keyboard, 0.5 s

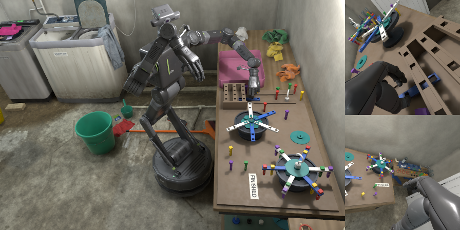R 6 752 1131, 0 100 0, 75 0 -67, 96, tips 15 -12 123, 21 106 124, 4 106 125, -13 107 122, -28 104 102. L 407 1294 1608, 0 100 0, 14 0 99, 28, tips 15 -26 124, 23 -69 125, 7 -69 125, -10 -40 65, -21 -39 59. Base. Camera 1352, -8 66 75, 99 12 0

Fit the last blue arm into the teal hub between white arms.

L> f6 z5
